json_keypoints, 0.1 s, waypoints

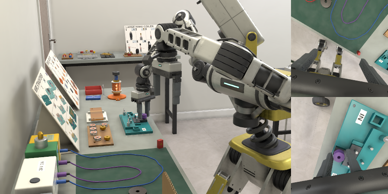R 199 -484 864, 0 0 -100, 96 27 0, 35. L 335 -67 1077, 0 0 -100, 0 -100 0, 110. Base. Camera 956 931 1413, -46 -84 -28, -88 48 -1
{"right": {"points": [199.0, -483.6, 984.3, 172.3, -491.5, 864.4, 225.1, -476.8, 864.2]}, "left": {"points": [335.1, -66.5, 1197.3, 335.1, -131.6, 1077.3, 335.0, -1.6, 1077.2]}, "base": [0.0, 0.0, 0.000]}

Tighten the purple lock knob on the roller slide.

{"right": {"points": [198.3, -484.8, 984.6, 183.6, -508.2, 864.7, 213.0, -461.9, 864.5]}, "left": {"points": [335.0, -66.5, 1197.2, 335.0, -131.6, 1077.3, 335.0, -1.6, 1077.2]}, "base": [-0.2, 0.0, 0.000]}
